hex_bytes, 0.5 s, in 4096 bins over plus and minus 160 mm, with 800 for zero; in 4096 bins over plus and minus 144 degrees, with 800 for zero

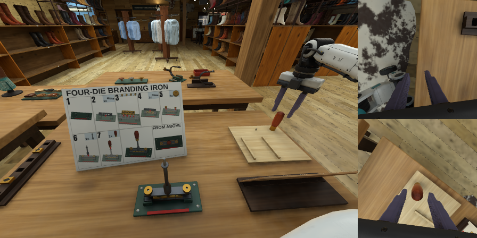R 477 325 504, 0 100 0, 54 0 -84, 54. L -393 346 34, 0 100 0, -28 0 96, 38. Base. Head -24 36. Camera 444, 0 59 81, 100 0 0

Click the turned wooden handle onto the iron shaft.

7FD80189C800800800DC5800800800800800800B3C800800800800800
